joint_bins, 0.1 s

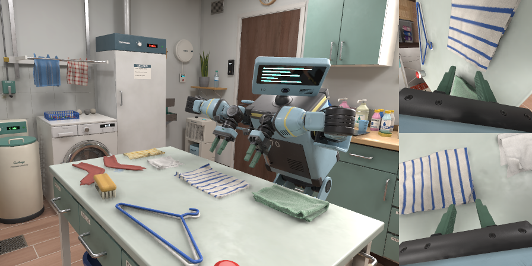R joints 134 37 -93 136 -116 91 -82, 459 -122 950, 59 0 -80, 1 -100 1, 40. L joints 138 30 -99 131 59 -95 13, 486 110 960, 69 10 -72, -72 0 -70, 40. Torso joints 341. Base. Camera 1384 835 1300, -64 -74 -20, -76 65 3

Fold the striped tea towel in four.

129 128 129 131 129 130 130 93 129 128 129 131 129 126 130 92 128 142 128 128
